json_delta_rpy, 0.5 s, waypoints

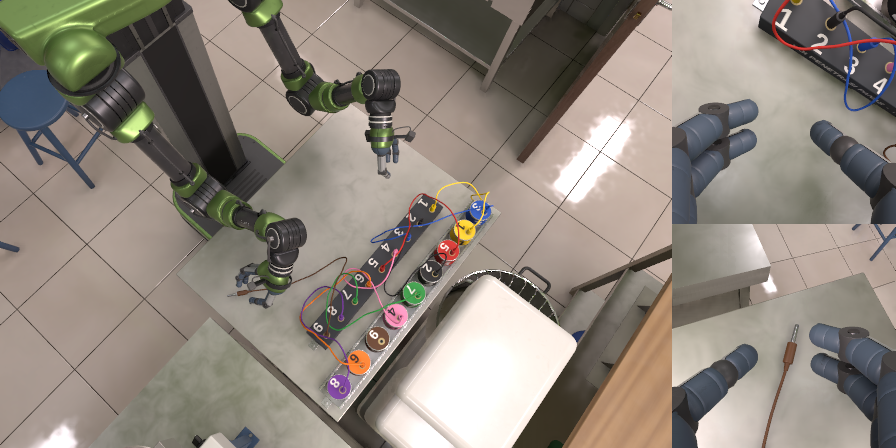R 522 -313 125, -40 -54 -74, -91 31 26, 36, tips 0 -27 146, 12 26 147, -12 26 147. L 586 185 183, 35 -2 -94, 41 -89 18, 36, tips 0 27 145, 12 -26 147, -12 -26 147. Base. Camera 855 -362 1369, -21 26 -94, 76 65 1

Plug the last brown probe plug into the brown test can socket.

{"right": {"position": {"x": -35.8, "y": -4.4, "z": -11.3}, "rotation": {"roll": -12.0, "pitch": 4.3, "yaw": -4.1}, "thumb": {"thumb_x": 0.0, "thumb_y": 0.1, "thumb_z": 0.0}, "index": {"index_x": 0.0, "index_y": 0.8, "index_z": -0.2}, "middle": {"middle_x": 0.0, "middle_y": 0.1, "middle_z": -0.1}}, "left": {"position": {"x": 0.1, "y": -0.9, "z": 0.6}, "rotation": {"roll": 0.0, "pitch": -0.2, "yaw": 0.0}, "index": {"index_x": 0.0, "index_y": 0.1, "index_z": 0.1}, "middle": {"middle_x": 0.0, "middle_y": 0.1, "middle_z": 0.4}}, "base": {"forward": 0.2, "left": 0.0, "turn_left": 0.0}}
